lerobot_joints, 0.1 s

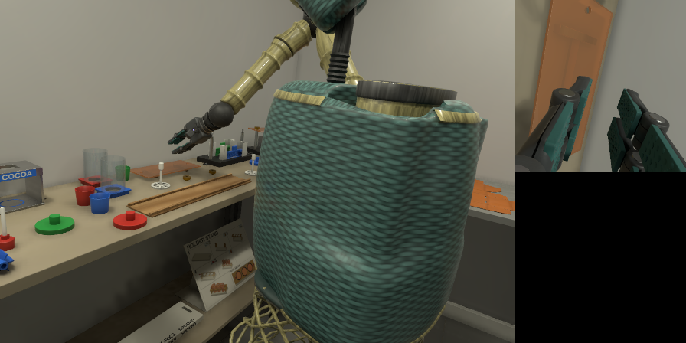R joints 141 14 39 129 36 39 -138, 691 56 123, 72 32 -61, 61 11 78, 29. Torso joints 539. Base. Camera -460 670 404, 72 -64 -26, -64 -76 10
{"j1.pos": 141.1, "j2.pos": 14.4, "j3.pos": 39.4, "j4.pos": 128.8, "j5.pos": 36.4, "j6.pos": 38.5, "j7.pos": -137.7, "grip.pos": 26, "t1.pos": 538.7, "forward.pos": 0.0, "left.pos": 0.0, "turn_left.pos": 0.0}

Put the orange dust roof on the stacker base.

{"j1.pos": 144.5, "j2.pos": 5.2, "j3.pos": 36.3, "j4.pos": 125.7, "j5.pos": 49.8, "j6.pos": 31.7, "j7.pos": -142.5, "grip.pos": 26, "t1.pos": 538.8, "forward.pos": 0.1, "left.pos": 0.0, "turn_left.pos": 0.0}
